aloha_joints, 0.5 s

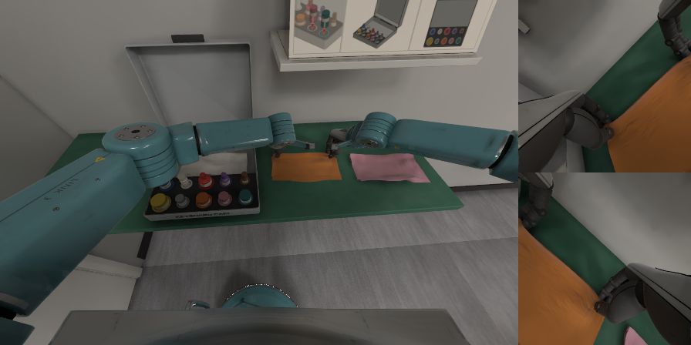R joints 92 51 -101 96 -132 51 -117, 602 -265 15, -1 0 -100, 100 2 -1, 1, tips 16 40 122, 20 55 124, 4 57 125. L joints 86 -3 -93 67 41 -72 80, 600 -66 17, -2 0 -100, -100 -1 2, 0, tips 16 -43 122, 21 -57 124, 4 -55 124. Torso joints 224. Base. Camera 176 0 488, 59 0 -81, 0 -100 0
[1.508, -0.044, -1.632, 1.162, 0.721, -1.255, 1.390, 0.00, 0.016, -0.043, 0.122, 0.021, -0.057, 0.124, 0.004, -0.055, 0.124, 1.600, 0.885, -1.759, 1.678, -2.306, 0.888, -2.041, 0.01, 0.016, 0.040, 0.122, 0.020, 0.055, 0.124, 0.004, 0.057, 0.125, 0.224, 0.000, 0.000, 0.000]

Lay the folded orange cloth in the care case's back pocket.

[1.514, -0.040, -1.627, 1.174, 0.725, -1.265, 1.389, 0.00, 0.017, -0.056, 0.117, 0.021, -0.046, 0.120, 0.005, -0.050, 0.122, 1.609, 0.893, -1.756, 1.693, -2.300, 0.899, -2.042, 0.00, 0.017, 0.055, 0.116, 0.020, 0.044, 0.120, 0.005, 0.050, 0.122, 0.224, 0.000, 0.000, 0.000]
